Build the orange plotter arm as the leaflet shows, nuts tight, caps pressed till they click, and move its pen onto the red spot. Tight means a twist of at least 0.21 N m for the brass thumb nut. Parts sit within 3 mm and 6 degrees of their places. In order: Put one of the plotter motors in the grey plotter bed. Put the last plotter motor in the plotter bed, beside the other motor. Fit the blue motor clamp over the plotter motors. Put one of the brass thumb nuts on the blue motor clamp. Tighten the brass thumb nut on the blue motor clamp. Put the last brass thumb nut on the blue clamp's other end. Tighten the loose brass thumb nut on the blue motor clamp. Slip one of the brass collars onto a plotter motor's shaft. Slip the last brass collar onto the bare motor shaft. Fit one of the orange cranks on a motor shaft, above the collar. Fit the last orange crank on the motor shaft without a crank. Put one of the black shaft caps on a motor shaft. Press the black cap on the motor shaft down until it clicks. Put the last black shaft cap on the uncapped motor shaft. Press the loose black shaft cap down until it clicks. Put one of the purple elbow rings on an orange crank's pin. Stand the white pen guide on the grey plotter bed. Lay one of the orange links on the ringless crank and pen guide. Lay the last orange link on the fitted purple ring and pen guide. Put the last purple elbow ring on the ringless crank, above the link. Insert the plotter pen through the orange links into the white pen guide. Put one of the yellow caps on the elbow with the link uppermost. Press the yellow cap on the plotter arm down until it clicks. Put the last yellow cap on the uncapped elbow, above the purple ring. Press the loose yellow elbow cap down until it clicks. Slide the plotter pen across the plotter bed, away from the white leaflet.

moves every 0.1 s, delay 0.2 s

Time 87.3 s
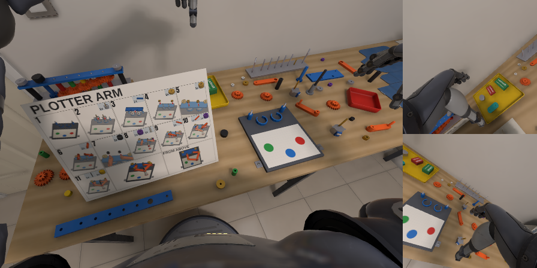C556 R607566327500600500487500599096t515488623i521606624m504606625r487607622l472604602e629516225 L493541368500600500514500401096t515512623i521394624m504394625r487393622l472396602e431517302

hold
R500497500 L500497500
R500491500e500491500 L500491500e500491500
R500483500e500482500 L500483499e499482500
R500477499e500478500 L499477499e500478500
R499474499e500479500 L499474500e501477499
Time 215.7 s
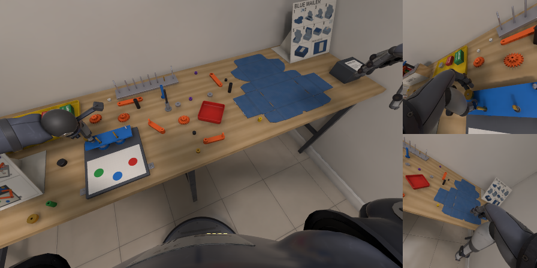C556 R607566327500600500487500599096t515488623i521606624m504606625r487607622l472604602e629517225 L391633335500600500572500430030t515473623i523428625m506428625r490460566l478461560e366551257

L498500501t500503501
L492499504t500504501m500502500
L486500505500499500500t500504501
L484500500500495500500t500503500m500499500
L484500497500492500500
L484500500500491500500t498496499
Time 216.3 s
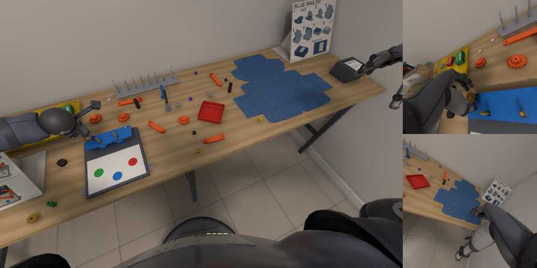C556 R607566327500600500487500599096t515488623i521606624m504606625r487607622l472604602e629517226 L388633336500600500572500431035t516479625i523428625m506430625r490460566l478461560e366551256

L485500505500490501500t497492499
L487500509500490501500t496487499
L489500512500491501500t496480498
L493500514501490501500t498474498
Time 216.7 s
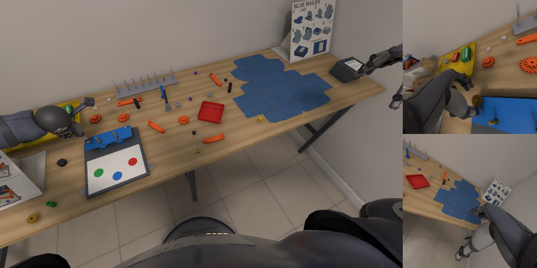C556 R607566327500600500487500599096t515488623i521606624m504606625r487607622l472604602e628517226 L382633336501600499580499441049t517493625i523428625m506428625r490460566l478461560e366551257

R497499502 L499500513501490501500t501467497
R498500502 L504499511501490501500t506462497
L506499508501490501500t512460496
L507498503501491501500t517460495
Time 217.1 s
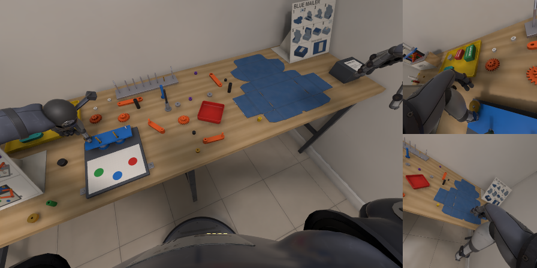C556 R607566328500600500487499599096t515488623i521606624m504606625r487607622l472604602e628517226 L382634339500600499588499452055t505498623i523428625m506428625r490460566l478461560e368552264

L506498498501490500500t519461494e503497506
R498500502 L502499494501490500500t518464492
L496500488500490501500t508475492
L492500484500490500500t501489496
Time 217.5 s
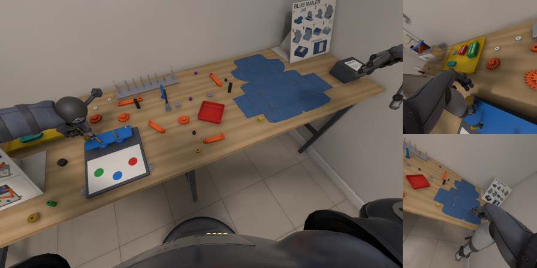C556 R607566327500600500487500599096t515488623i521606624m504606625r487607622l472604602e628517226 L387633339500600499593500463038t509481624i523428625m506428625r490460566l478461560e370552268

R499498498 L489499484500490500500t496500500
L486500487499491500500t493508504
R500499499 L486500492499491500500t491516506
L488500501500491500500t489519506
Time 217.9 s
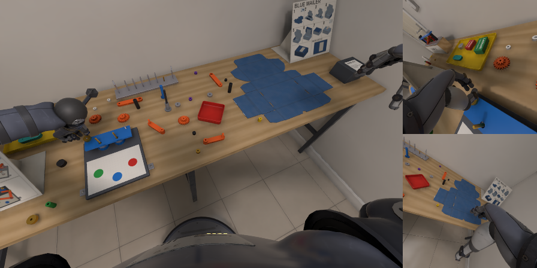C556 R607567327500600500487500599096t515488623i521606624m504606625r487607622l472604602e629517225 L385633333500600501598500479007t529450616i523428625m506428625r490460566l478461560e370552265

R501501500 L492501509500491500500t489518504
L497501512499491500500t490516503
R500500500 L503501512500491500500t495515503
L509500511501491500500t500515503
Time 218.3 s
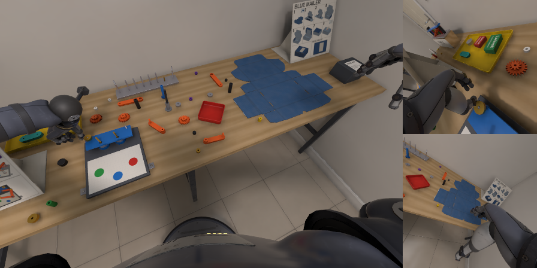C556 R607566328500600500487500599096t515488623i521606624m504606625r487607622l472604602e629517226 L380633333500600500600500491022t518465622i523428625m506428625r490460566l478461560e370553266

L514500508500492500500t504517503
L518501503500492500500t504520503
L520501496500491500500t502523502
L516501488499491500500t497519501
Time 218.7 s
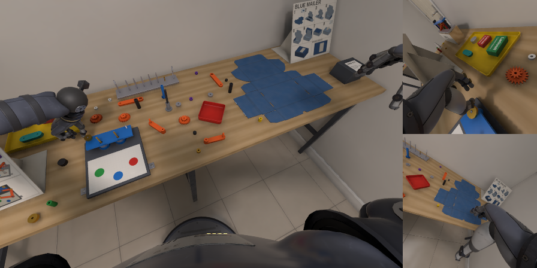C556 R607566327500600500487500599096t515488623i521606624m504606625r487607622l472604602e629517226 L380633337500600500600500505024t511468622i523428625m506428625r490460566l478461560e375554272

L508499486500491500500t499507500
L501500485500491500500t500494500
R498500501 L496501485500491500500t501489500
L492500488500491500500t501489499
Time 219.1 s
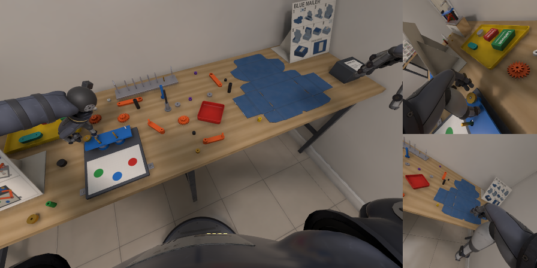C556 R607567327500600500487500599096t515488623i521606624m504606625r487607622l472604602e628517225 L386633335500600500598500519047t514490625i523428625m506428625r490460566l478461560e375555274

L489500492499491500500t500491499
L487500497500491500500t501491499
R499499500 L486500502500491500500t502489499
L487500508500490501500t506488499
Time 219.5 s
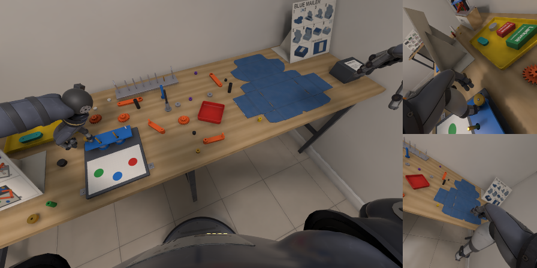C556 R607567327500600500487500599096t515488623i521606624m504606625r487607622l472604602e629517226 L385633329500600500595500532042t514485625i523428625m506428625r490460566l478461560e374555272

L491500514500491501500t510488499
L499500518t516491500
R500501502 L505501519t518496501
L513501514t514506502
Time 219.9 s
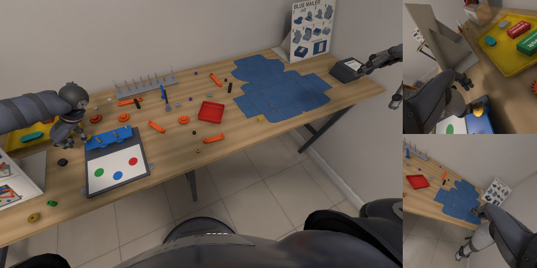C556 R607566328500600500487500599096t515488623i521606624m504606625r487607622l472604602e629517226 L380633330500600499590500544034t503477623i523428625m506428625r490460566l478461560e375556274

L516501506t507510502
L515500497t501511502
L513499494t497508502
L512500499t494506501e503497504
